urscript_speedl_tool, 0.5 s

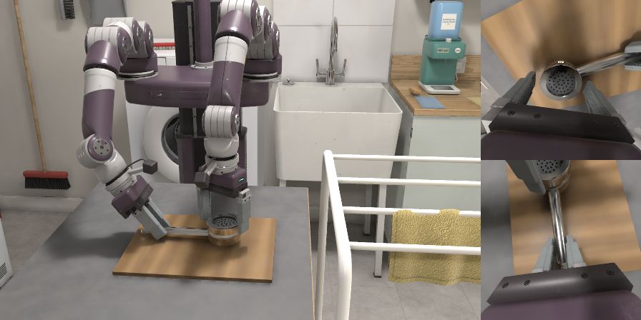R -186 545 965, 58 81 -6, -10 -1 -99, 23. L -43 515 947, 0 100 0, -81 0 59, 94. Base. Camera 574, 0 37 93, 100 1 0

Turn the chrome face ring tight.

speedl(in_tool([0.000, 0.000, 0.000, 0.00, 0.00, 0.00]), a=5) # right
rq_move(220) # right
speedl(in_tool([0.000, 0.000, 0.004, 0.00, 0.00, 0.00]), a=5) # left
rq_move(73) # left
set_base([0.000, 0.000, 0.000])
